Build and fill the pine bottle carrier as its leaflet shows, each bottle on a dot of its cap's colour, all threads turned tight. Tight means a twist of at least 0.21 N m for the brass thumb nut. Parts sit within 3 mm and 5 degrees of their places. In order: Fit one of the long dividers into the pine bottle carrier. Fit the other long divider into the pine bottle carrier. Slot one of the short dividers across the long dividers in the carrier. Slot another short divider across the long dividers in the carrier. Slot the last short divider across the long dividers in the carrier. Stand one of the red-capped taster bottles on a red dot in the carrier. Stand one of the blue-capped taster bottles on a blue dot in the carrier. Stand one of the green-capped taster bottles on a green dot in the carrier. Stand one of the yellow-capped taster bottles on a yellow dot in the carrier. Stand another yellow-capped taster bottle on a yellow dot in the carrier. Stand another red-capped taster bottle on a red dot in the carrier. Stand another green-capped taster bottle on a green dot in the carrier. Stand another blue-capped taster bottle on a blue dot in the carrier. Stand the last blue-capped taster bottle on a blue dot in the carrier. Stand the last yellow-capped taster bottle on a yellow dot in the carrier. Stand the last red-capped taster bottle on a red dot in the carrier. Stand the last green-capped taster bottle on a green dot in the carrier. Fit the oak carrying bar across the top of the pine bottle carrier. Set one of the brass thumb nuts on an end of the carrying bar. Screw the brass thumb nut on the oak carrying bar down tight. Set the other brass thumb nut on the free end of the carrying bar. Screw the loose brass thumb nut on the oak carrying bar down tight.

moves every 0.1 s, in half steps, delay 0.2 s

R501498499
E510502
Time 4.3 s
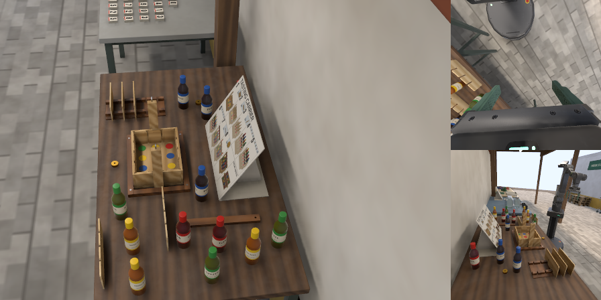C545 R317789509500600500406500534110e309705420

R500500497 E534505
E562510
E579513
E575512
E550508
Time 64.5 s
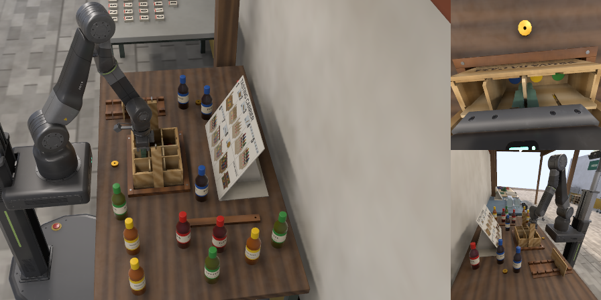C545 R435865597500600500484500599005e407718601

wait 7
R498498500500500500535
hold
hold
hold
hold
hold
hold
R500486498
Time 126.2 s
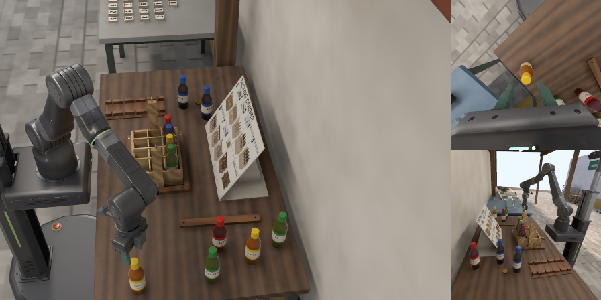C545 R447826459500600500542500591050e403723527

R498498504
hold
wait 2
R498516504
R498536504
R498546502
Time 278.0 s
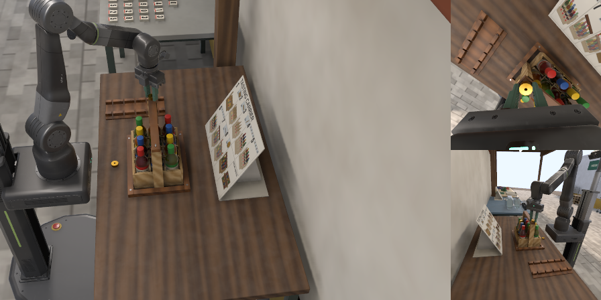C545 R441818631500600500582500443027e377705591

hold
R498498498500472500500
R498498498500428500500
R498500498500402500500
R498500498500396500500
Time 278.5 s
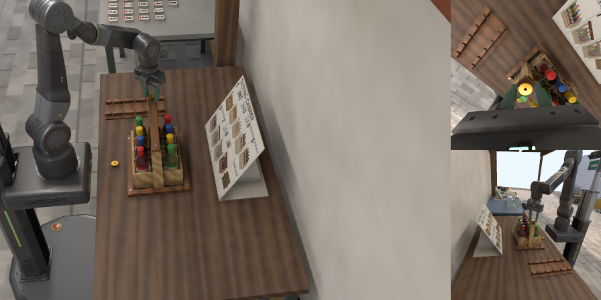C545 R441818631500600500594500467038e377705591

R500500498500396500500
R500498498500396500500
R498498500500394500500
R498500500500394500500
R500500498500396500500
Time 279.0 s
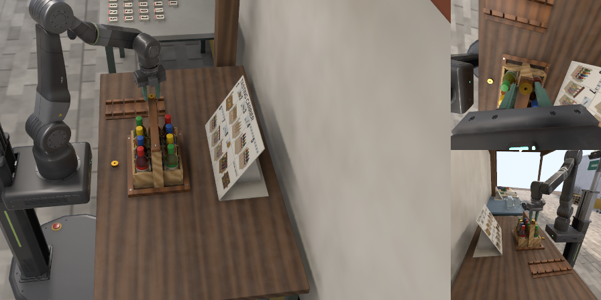C545 R441818631500600500585500553038e377705591

R500500498500396500500
R498498498500396500500
R498498498500396500500
R498500500500396500500
R500500500500394500500
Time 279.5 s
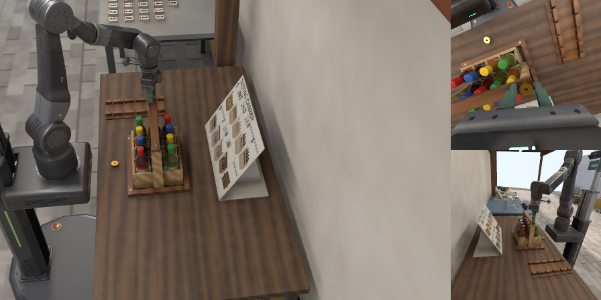C545 R441818631500600500490500600038e377705591

R500500498500394498500
R500498498500396498500
R498498498500396500500
R498500498500396500500
R498500498500396500500
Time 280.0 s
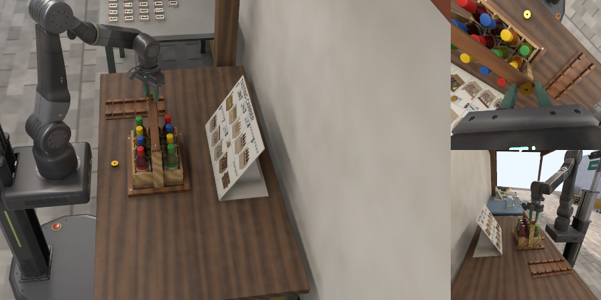C545 R441818631500600500411500545038e377705591

R500498498498396500500
R500498500500396498500
R498500500500394500500
R498500498500394500500
R500500498500396500500
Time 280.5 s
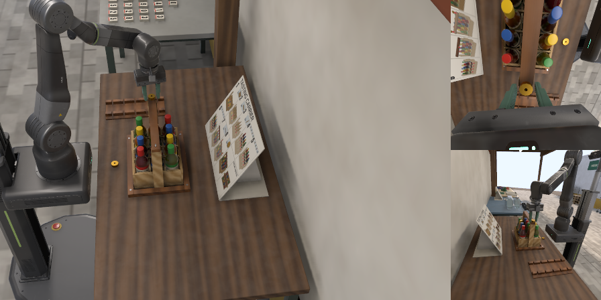C545 R441818631500600500410500457038e377705591

R500498498500396498500
R500498500500396498500
R498500500500424500500
R498500498500466500500
hold
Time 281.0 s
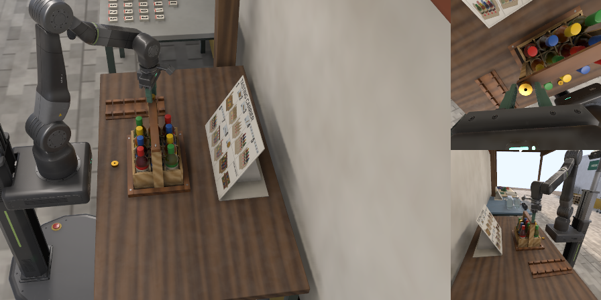C545 R441818631500600500489500401038e377705592

hold
R500500498500502500463
hold
R498498500500500500500
R498498500
hold
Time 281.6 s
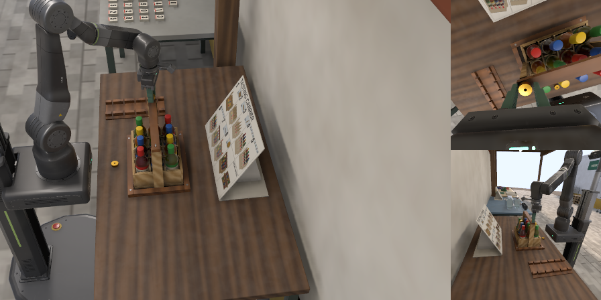C545 R441818631500600500492500400027e377705591

R498498498500528500500
R498498498500570500500
R498498498500594500500
R498498498500600500500
R498498498500602500500
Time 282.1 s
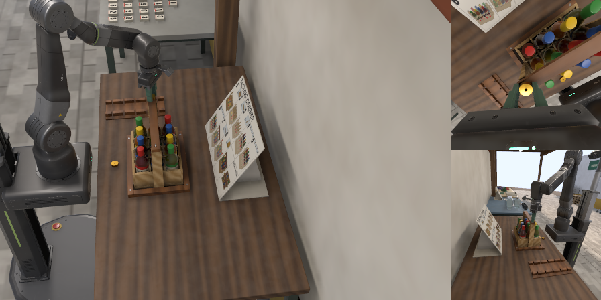C545 R441818631501600500450500413027e377705592

R498498498502602500500
R498498498502602500500
R498498498502602500500
R500498500502602500500
R500498500502604500500
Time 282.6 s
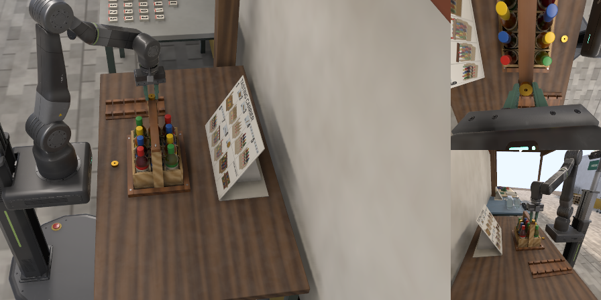C545 R441818631500600500400500493027e377705591

R500498500502604500500
R500498500502602500500
R500498500502602500500
R500498498502602500500
R500498498502602500500
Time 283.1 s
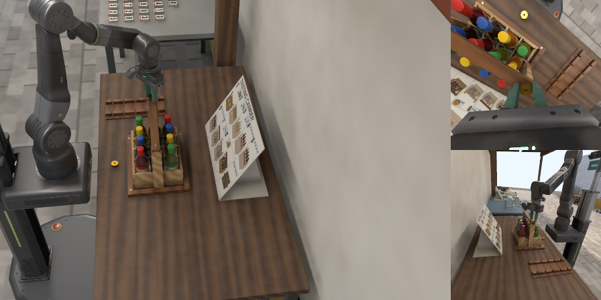C545 R441818631500600500432500573027e377705592

R500498498502602500500
R500498498502602500500
R502498498502602500500
R502498498502602500500
R502498498502602500500
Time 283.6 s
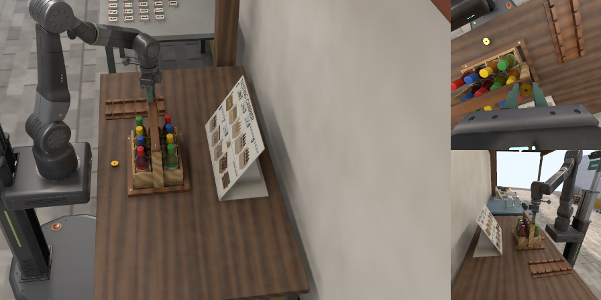C545 R441818631500600500532500595027e377705592

R500498496502604498500
R500498496502604498500
R500498496500592500500
R500498496500578500500
R500498496500562500500
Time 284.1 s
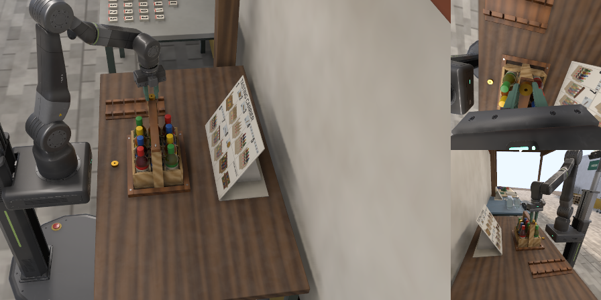C545 R441818632500600500596500529027e377705592

R500498496500546500500
R500498496500532500500
R500498496500522500500
R500498496500514500500
hold
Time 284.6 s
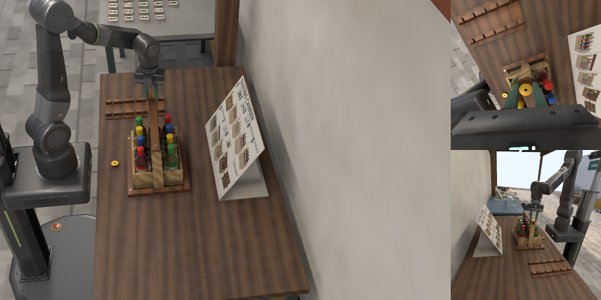C545 R441818631500600500599500489027e377705592

hold
R500498498500502498523
hold
R500498498500502500500
hold
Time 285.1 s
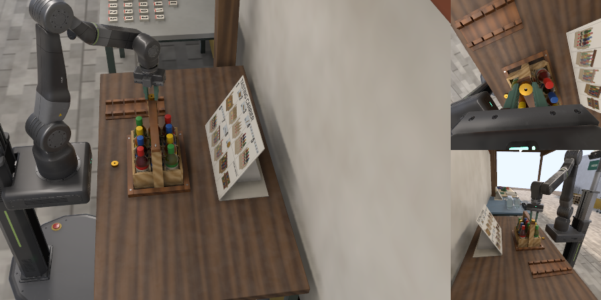C545 R441818631501600500599499487027e377705592

hold
hold
R498494498
R498474498
R498454498
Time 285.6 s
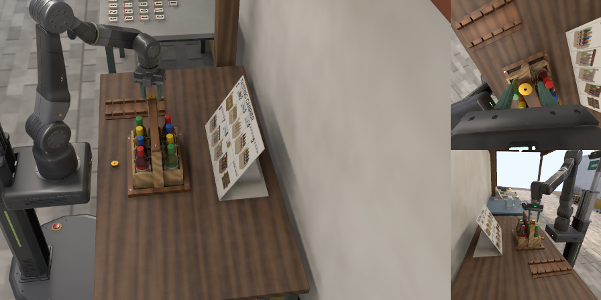C545 R441818631500600500599500486050e377705591

R498436498
R500432498
R500446500
R500466500
R500484498
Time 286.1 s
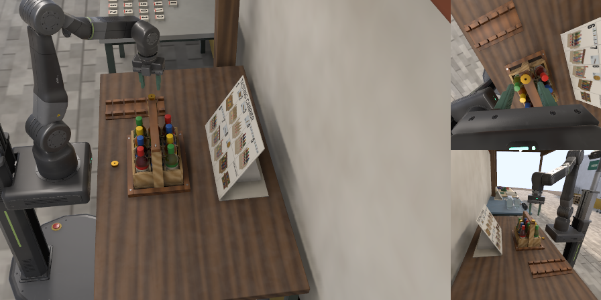C545 R441804631501600500599499486050e372704586

hold
hold
R498500500
B496497500
B486491500
B473482500
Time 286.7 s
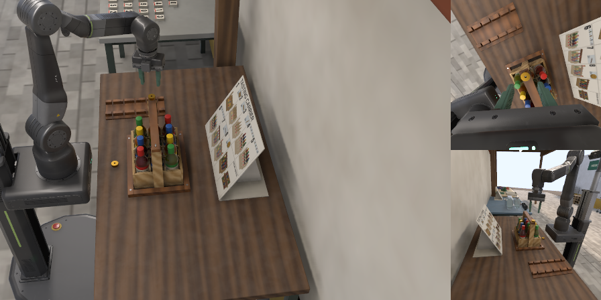C545 R441801631500600500599500486050e370703584

B462475500
B457472500
B457473501
B463476501
B473482500
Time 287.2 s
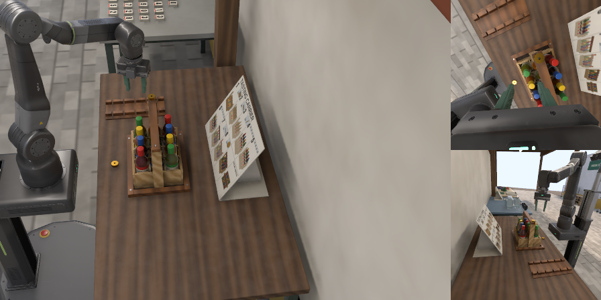C545 R425800616501600500599500486050e353703569

B486491500
hold
hold
hold
hold
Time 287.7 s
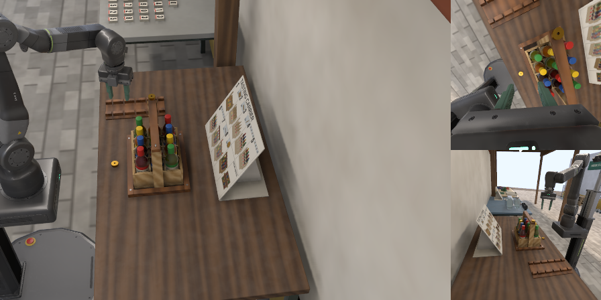C545 R416801609501600500599499486050e346703563

R496496498
R492484499500492500500
R486472502500484500500
R479476504500476500500
R475486503500468500500
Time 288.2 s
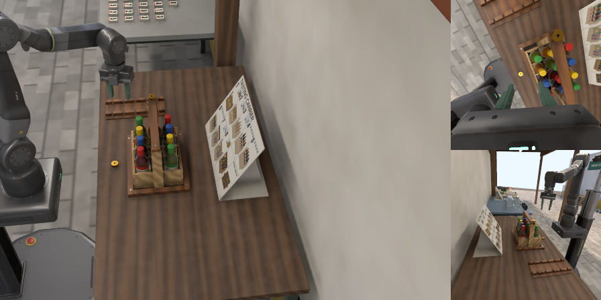C545 R416798609500600500600500490050e344703561

R476496499500464500500
R478502498500462500500
R480508496500462500500
R481516492500462502500
R485534488500462502500
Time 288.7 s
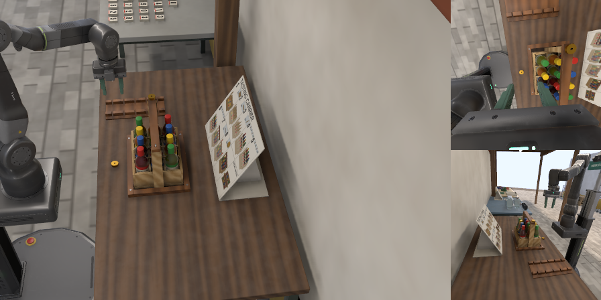C545 R409796610501600500597499523050e340702558

R489552487500462500500
R492562483500464500500
R494566481500464500500
R498570482500462500500
R500570482500462500500
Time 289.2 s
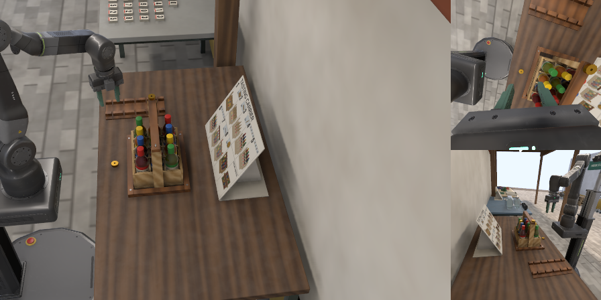C545 R406807607500600500585500553050e342703560

R500570480500462500500
R500572480500462500500
R500576478500462500500
R500580478500464498500
R501588476502464498500
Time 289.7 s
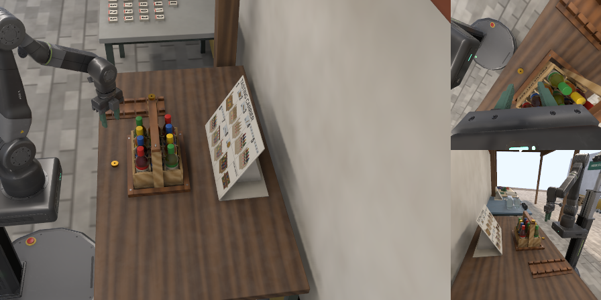C545 R406830602500600500557501582050e352705569

R499590476500464500500
R496582477500472500500
R494566483500480500500
R493544489500488500500
R495524493500494498500
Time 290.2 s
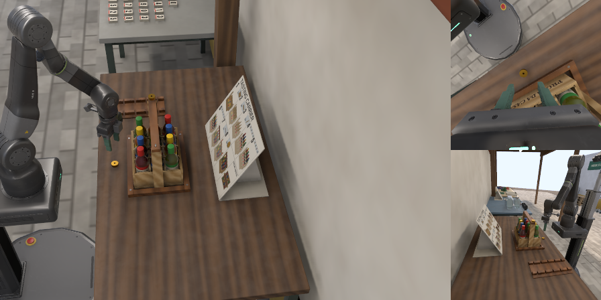C545 R406853596500600500529500596050e368713582

R498510496
hold
hold
hold
R498512500500492500500
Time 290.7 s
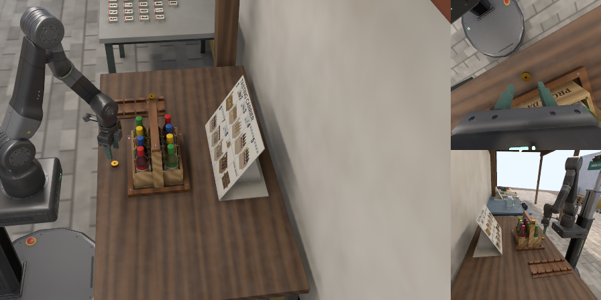C545 R405858595500600500525500597050e370714585

R498526498500482500500
R500530498500474502500
R500528498500466502500
R498528498500464500500
R498528498500468500500
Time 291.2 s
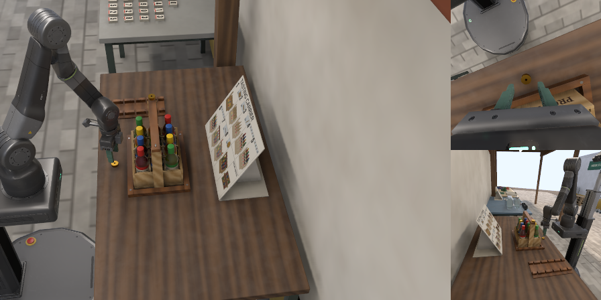C545 R405864595499600500505500600050e376718589

R498534498500476500500
R500540498502486500500
R498534500502492500500
R498524498500498498500
R498512498
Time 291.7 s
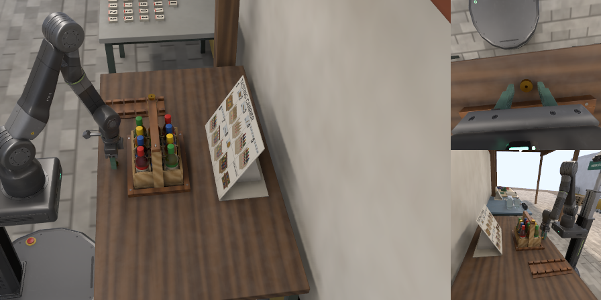C545 R405874594499600500485500599050e383725596

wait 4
R500498498500500500460
R500498498500500500460
R498500500500500500460
R498500500
R498498498500500500471
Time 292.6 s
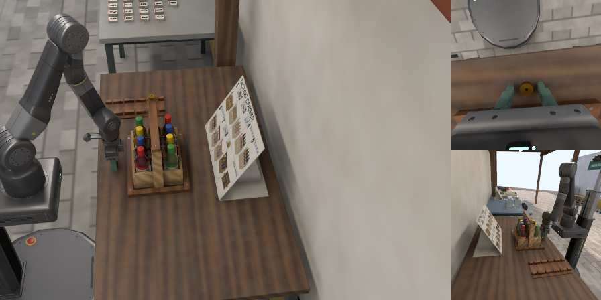C545 R405876594500600500486500599040e384727597

hold
R500486498
R500466496
R501440490500498500500
R504416484500496500500
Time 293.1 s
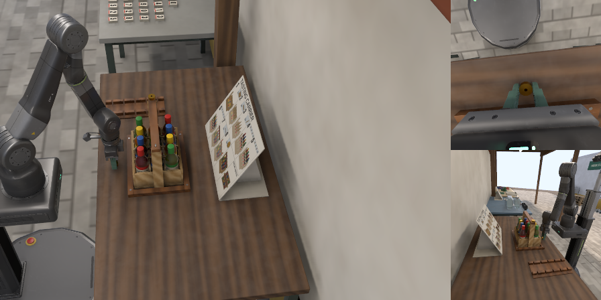C545 R405875594500600500486500599027e384726596

R508404479500494500500
R511404469500492500500
R518408462500488500500
R527410459500482500500
R535412459498478500500
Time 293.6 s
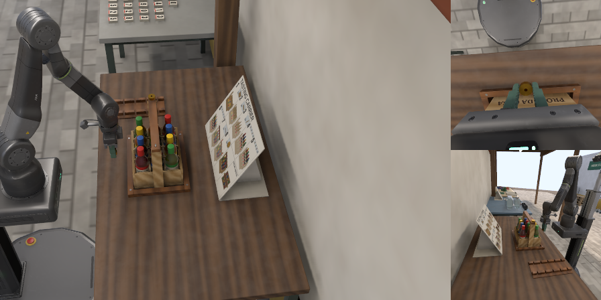C545 R407852589500600500481500598027e367711578

R540412462498476500500
R548420465500474500500
R558432466500470500500
R565438471498466500500
R569440475498464500500
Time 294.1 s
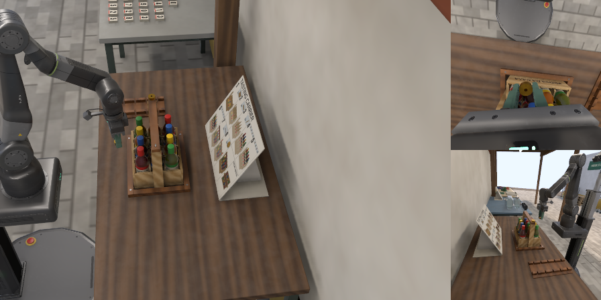C545 R419826578500600501458499591027e354704561

R571442479498464500500
R575440480500464500500
R573442480500468500500
R567446477500472500500
R559464478500478498500
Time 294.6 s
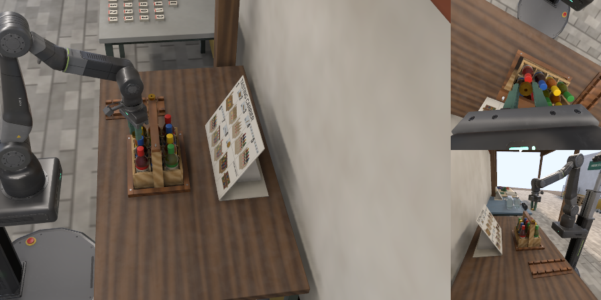C545 R439809571499600500430499572027e360706560

R544492481500484498500
R530510485498490500500
R513516491
R502512498
R498504500
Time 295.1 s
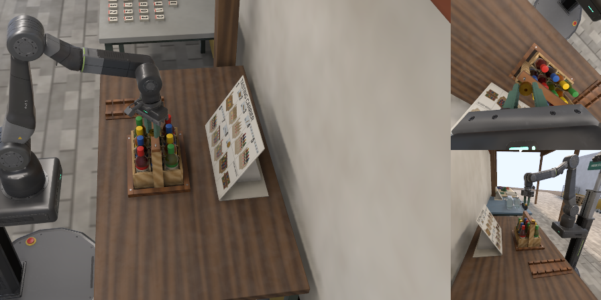C545 R452805566499600500419500559027e368708560

hold
hold
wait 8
R498512502502500498500
R498528504
R498532504
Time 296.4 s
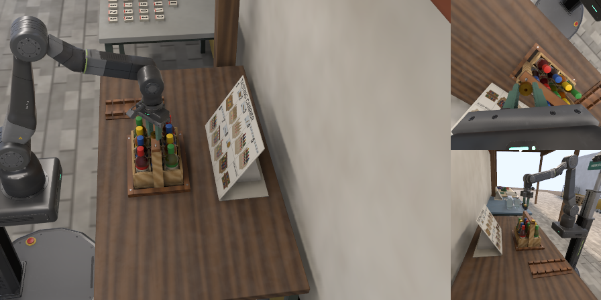C545 R452807566500600500420500559027e369708560

R498528502
R498522500
R498514498
R498510500
R498510500
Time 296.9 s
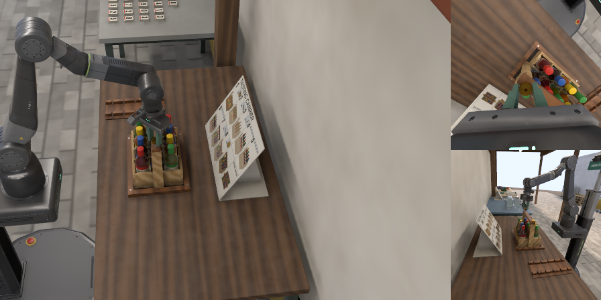C545 R452815567500600500420500559027e372710561

R496508500
R496506500
R498504500
hold
hold
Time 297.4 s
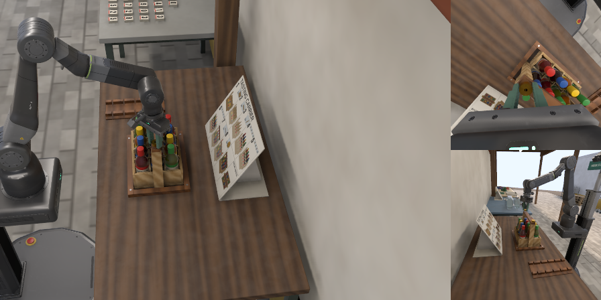C545 R452817567500600500420500559027e373710562

R498500500500544500500
R498500500500588500500
R498500502500604500500
R498500502500604500500
R498500502502604500500
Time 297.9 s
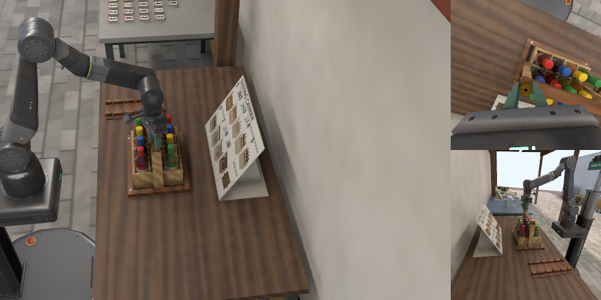C545 R452817567500600500452500588027e373710562

R498500502502604500500
R498500502500604500500
R498500502500604500500
R498500502502604500500
R498500502502604500500
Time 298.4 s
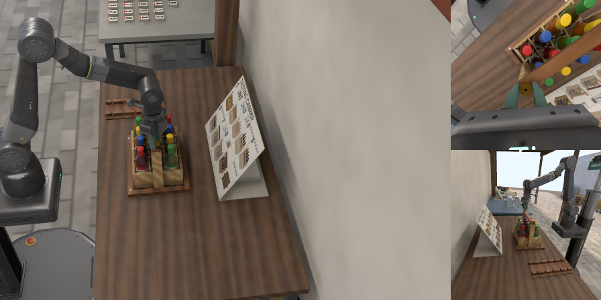C545 R452817567500600500556500583027e373710562

R498500502502604500500
R498500502502604500500
R498500502502606500500
R498500502500606500500
R498500502500604500500
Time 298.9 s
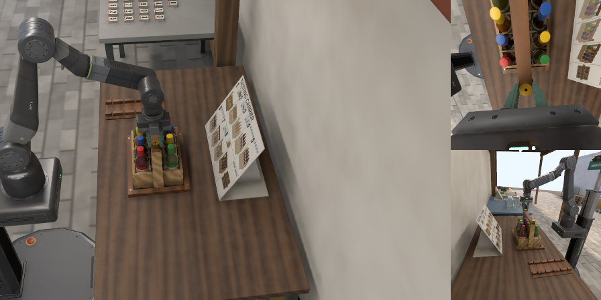C545 R452817567500600500600500497027e373710562

R498500502502604500500
R498500500502604500500
R498500500500596500500
R498500500500560500500
hold
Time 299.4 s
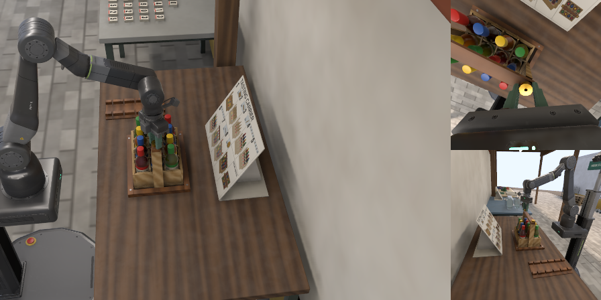C545 R452818567500600500560500420027e373710562

hold
R498500502500500500500
hold
R498500502500500500510
hold
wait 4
